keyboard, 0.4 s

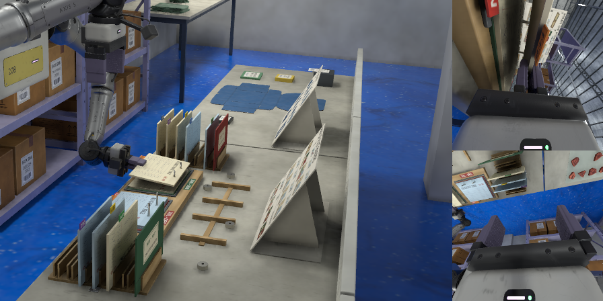R -230 322 1369, 0 100 0, -20 0 -98, 94. L -231 791 2069, 97 10 -20, 10 -99 -2, 6. Base. Camera 862, 2 33 94, 100 -6 0

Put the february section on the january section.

L> a1 f16 z15
